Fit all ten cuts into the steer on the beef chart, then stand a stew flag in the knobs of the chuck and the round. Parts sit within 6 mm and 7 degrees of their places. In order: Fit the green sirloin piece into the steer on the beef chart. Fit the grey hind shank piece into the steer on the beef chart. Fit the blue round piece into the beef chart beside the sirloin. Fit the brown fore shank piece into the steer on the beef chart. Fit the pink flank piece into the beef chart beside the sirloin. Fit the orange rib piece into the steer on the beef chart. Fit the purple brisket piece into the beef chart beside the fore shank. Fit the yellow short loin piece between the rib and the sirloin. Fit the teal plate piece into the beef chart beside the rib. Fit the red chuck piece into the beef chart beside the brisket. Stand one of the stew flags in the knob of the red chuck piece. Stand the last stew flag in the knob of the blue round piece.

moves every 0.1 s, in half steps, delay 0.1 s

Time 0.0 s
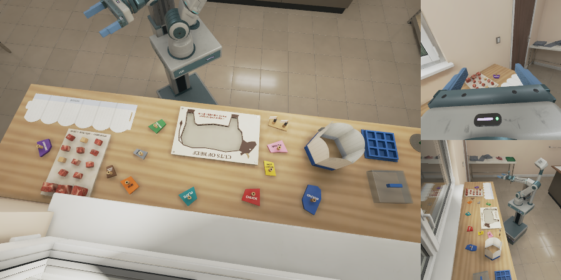C570 R393632409422506438438502578110e512618493

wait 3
R498500498498498498500
R498500496496496494500
R496500496493494492500
R496500494493494490500
R493500492491492489500
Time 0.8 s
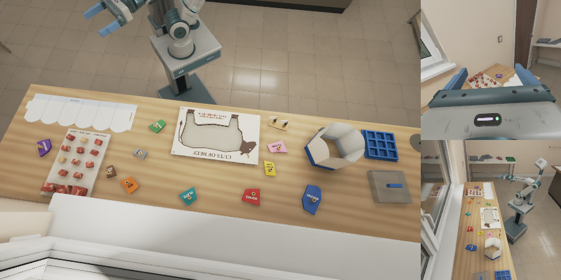C570 R392632408424508435435508576110e508616496

R491502491489492487500e465480520
R489504491489490485500e459478519
R489508487489490483500e453476519
R487512483489488481500e441474522
R485518479491488479500e435474520
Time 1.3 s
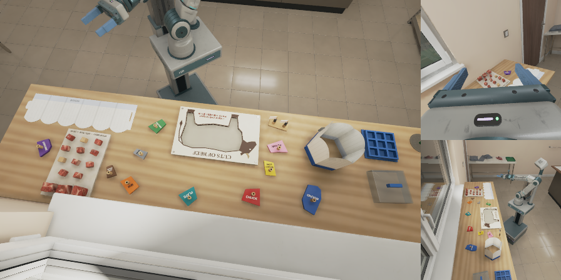C570 R390633405432511428432524569110e497610501

R484524475490488477500e431474517
R484530473492488474500e427472511
R484536469492486472500e422472505
R483542463494486472500e418474497
R485552459496486470500
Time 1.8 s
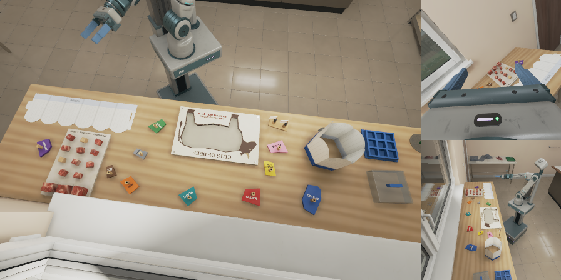C570 R385642397445520419432546557110e478603504

R489560455498488470500
R493566452500488470500
R499572450504488472500e423482459
R505580448508488471500e425484453
R509584447510488473500e432488440
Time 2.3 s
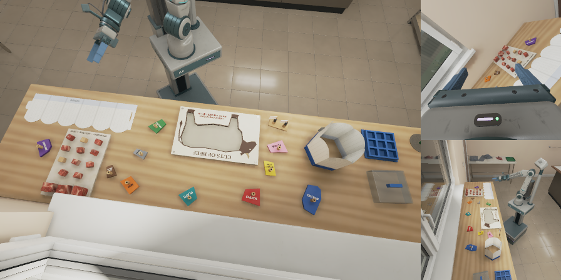C570 R384658386459533415440560552110e458599495

R513588449512490475500e443492430
R519592451514490477500e455496423
R525592454517490479500e466500416
R529592458519490483500
R532588462521490485500
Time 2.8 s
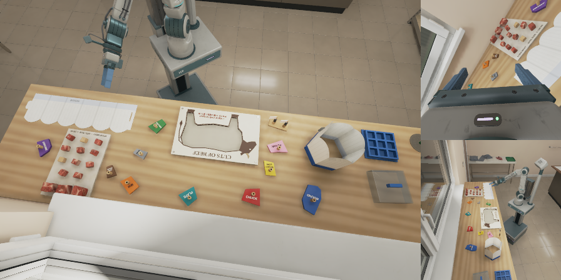C570 R389683373476552418447564556110e448598475

R532584468521492489500e504510412
R534578472522492493500e520514410
R538572473524492496500e538518409
R539566477524492498500e546520415
R535552482522494503500e553522428
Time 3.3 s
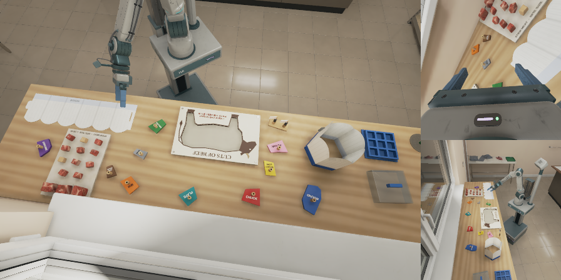C570 R397700366484567427447556563110e453601454

R533542486520494505500e562524436
R535532486518494507500e571528445
R533522488517492509500e577530453
R535512488517492511500e582532462
R537506489517492513500e586532470
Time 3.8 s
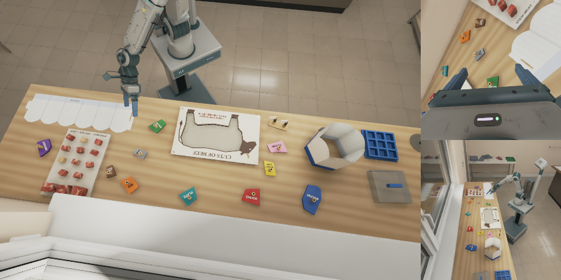C570 R405707362484576438440542568110e471608440

R540502491515492515500e587534478
R540496493515492515500e587536488
R542492495515490515500e586536494
R544490499515490515500e582538501
R542490503513492515500e579536507
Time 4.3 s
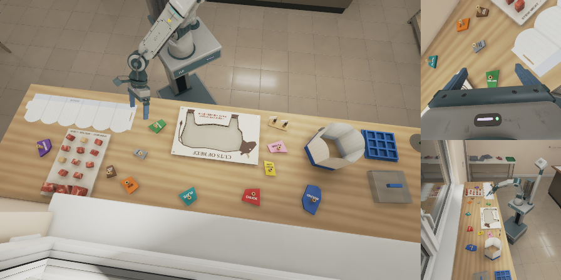C570 R417706361477582448429523567110e492617437

R540488505513492515500e575536513
R539484507511492515500e567536516
R535484508511494515500
R531484508509496513500
R529484508509496511500
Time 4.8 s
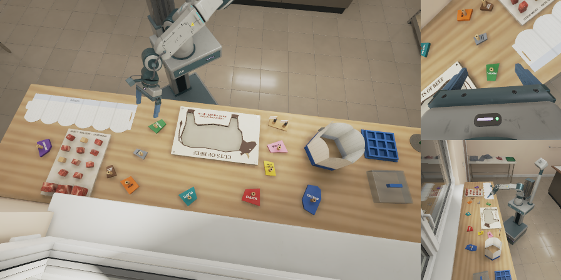C570 R426703362470583453424509565110e509626442

R525484508507498510500
R520486507505498510500
R516490505503498508500
R510492503502498506500
R504494504
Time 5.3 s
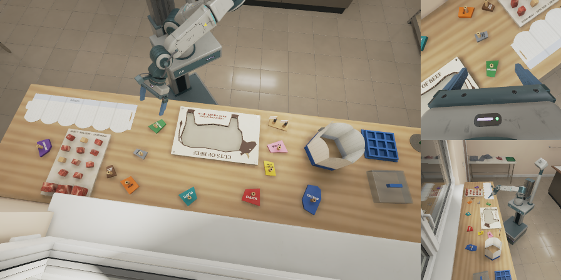C570 R431700364465583456422501563110e516630446

hold
R500500500
hold
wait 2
R500522500500500500460
R500548500500500500460
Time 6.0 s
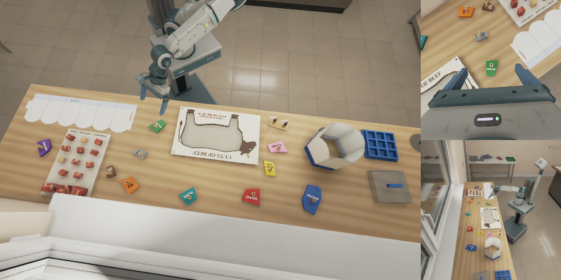C570 R431700364465583456422500563110e517631445

R500572500500500500460
R498580500500500500470
R500586502
R500582500e488512465
R500568500e492516466
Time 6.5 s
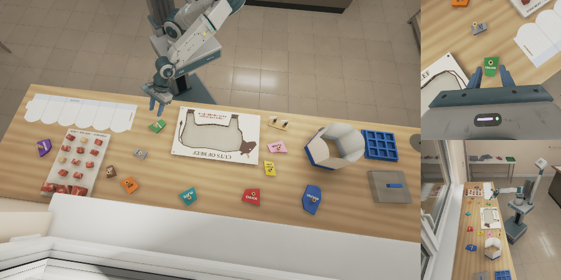C570 R431720364465583456423500563040e513632439

R500548500e496514474
R500526502500500500500e497506486
Re498502496
hold
hold
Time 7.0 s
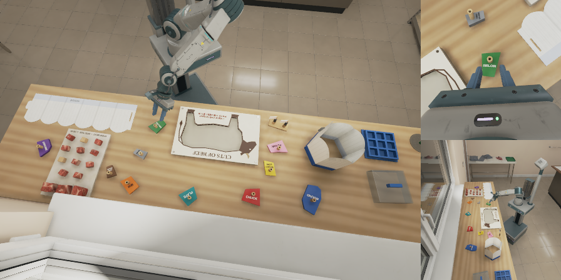C570 R431727364464583456423500563040e512634435

hold
hold
R486526477
R473548458
R469556456
R478542471e493540452
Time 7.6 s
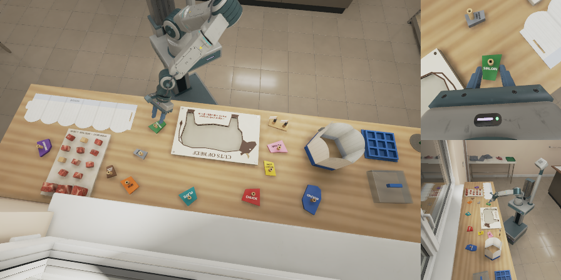C570 R427733359464583457423500563040e509639426

R489526487
R493516490
R496508494
hold
hold
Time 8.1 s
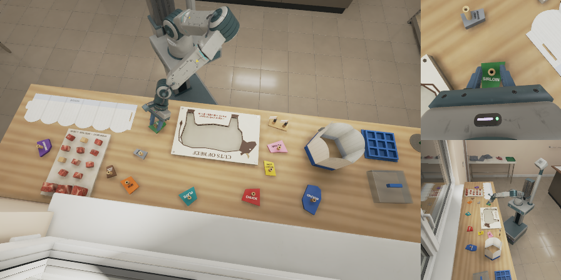C570 R425738356464583457423500563040e509643421

hold
R500500500500500500460
hold
hold
hold
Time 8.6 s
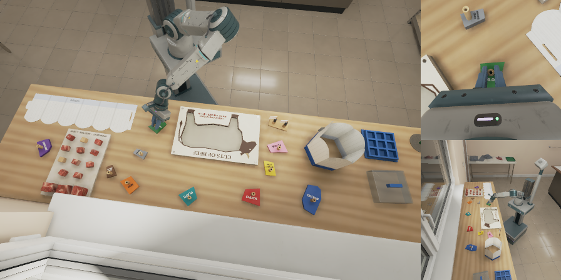C570 R425739356464583456423500563014e509643421

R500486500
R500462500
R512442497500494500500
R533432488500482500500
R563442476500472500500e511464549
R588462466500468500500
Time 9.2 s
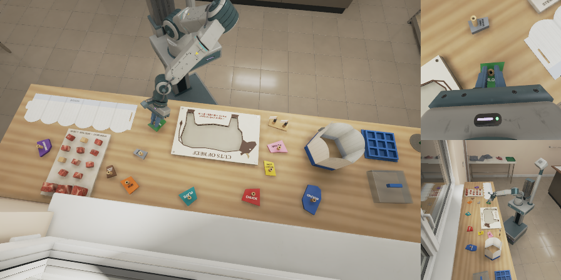C570 R429727354468583454418500557014e508634430

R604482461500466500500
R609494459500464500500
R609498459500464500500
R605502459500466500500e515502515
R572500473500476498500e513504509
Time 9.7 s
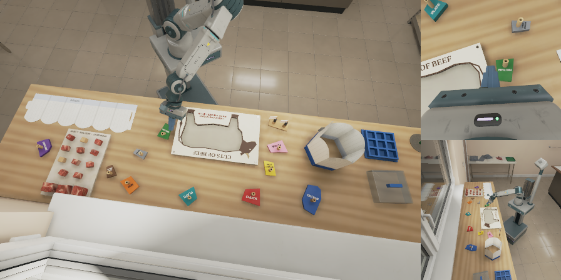C570 R455723344482583447405499531000e513633437

Re504502502
R502500500
R500500500500500500540
hold
hold
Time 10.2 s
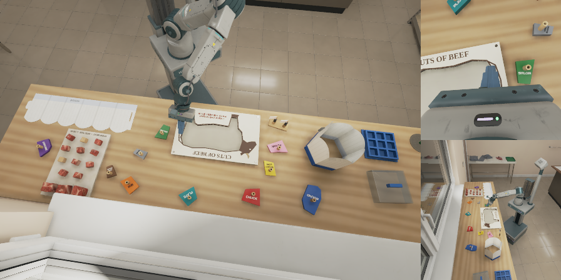C570 R462723342487583445403500523028e514633437

hold
R498500500
R485502509500502500500
R463506522500504500500
R438508536500508500500
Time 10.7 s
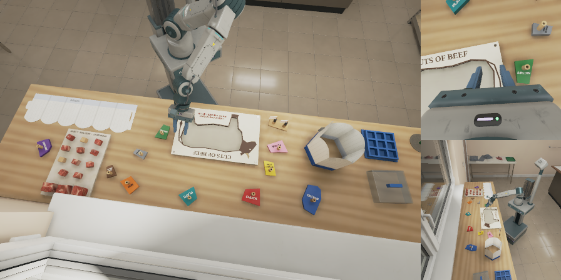C570 R459724344486583446403500525040e513632437

R421510545498510500500e475486488
R421510545498510500500e479492485
R433510541500508500500e483496483
R448508532500506500500
R461506523500506500500
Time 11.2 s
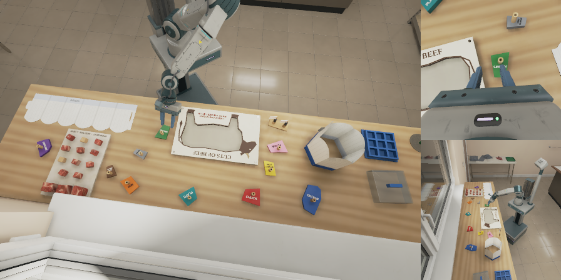C570 R440727355482582446405500532040e508630434

R479504513
R492500505
hold
hold
hold
R488526477
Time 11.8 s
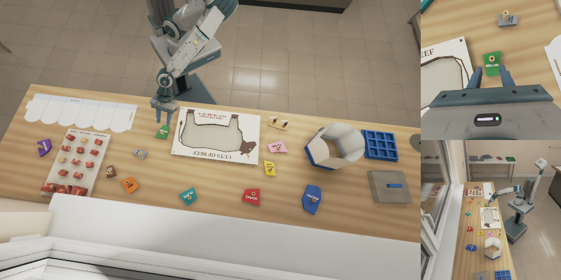C570 R438727356481582447406500533040e507630433

R477550455
R475558452500500500500
R484542467e501550454
R493526482e504536472
R497518488e503522484
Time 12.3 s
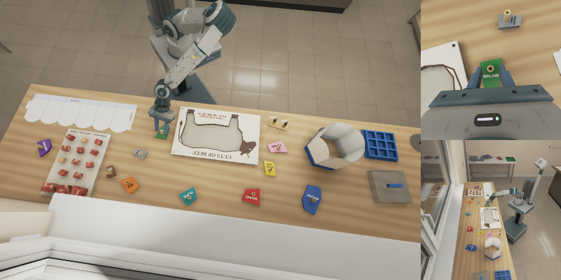C570 R434737347481582447406500533040e506641420

hold
R500502498
hold
hold
hold
